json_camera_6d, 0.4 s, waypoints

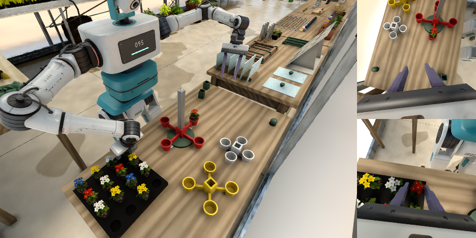R -256 156 835, -36 45 82, 63 -53 56, 53. L 273 -234 981, -12 90 42, -94 -24 24, 58. Base. Camera 749, 0 -72 -69
{"right": {"position": [-0.256, 0.156, 0.835], "rotation": [-0.687, -0.721, 0.094, 0.634, -0.531, 0.562], "gripper": 0.053}, "left": {"position": [0.273, -0.234, 0.981], "rotation": [-0.316, 0.366, -0.875, -0.941, -0.237, 0.240], "gripper": 0.058}, "base": [0.000, 0.000, 0.000]}

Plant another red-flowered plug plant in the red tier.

{"right": {"position": [-0.257, 0.155, 0.835], "rotation": [-0.687, -0.721, 0.095, 0.635, -0.531, 0.562], "gripper": 0.049}, "left": {"position": [0.273, -0.234, 0.981], "rotation": [-0.316, 0.366, -0.875, -0.941, -0.237, 0.240], "gripper": 0.058}, "base": [0.000, 0.000, 0.000]}
